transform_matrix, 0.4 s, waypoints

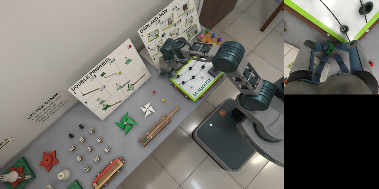R 182 -615 20, 0 0 -100, 98 -17 0, 40, tips 0 -29 157, 29 0 157, 0 30 158, -29 0 157. Base. Camera 561 -276 1040, -14 -31 -94, -74 67 -11
matrix: 0.173 0.985 -0.002 0.182 0.985 -0.173 0.000 -0.615 0.000 -0.002 -1.000 0.020; gripper: 0.040; thumb: 0.000 -0.029 0.157; index: 0.029 0.000 0.157; middle: 0.000 0.030 0.158; ring: -0.029 0.000 0.157
base: 0.000 0.000 0.000

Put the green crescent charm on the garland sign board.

matrix: 0.174 0.985 -0.002 0.183 0.985 -0.174 -0.001 -0.614 -0.002 -0.002 -1.000 0.014; gripper: 0.024; thumb: 0.000 -0.018 0.157; index: 0.018 0.000 0.157; middle: 0.000 0.017 0.157; ring: -0.017 0.000 0.157
